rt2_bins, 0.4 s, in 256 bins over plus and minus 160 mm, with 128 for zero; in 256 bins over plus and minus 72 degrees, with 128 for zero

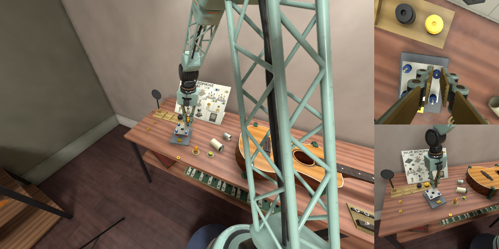R 708 145 90, 0 0 -100, -28 -96 0, 16. Base. Head -5 42. Camera 63 203 653, 74 -6 -67, -8 -100 0

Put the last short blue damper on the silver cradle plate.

0 128 128 119 128 128 128 255 128 128 128 128 128
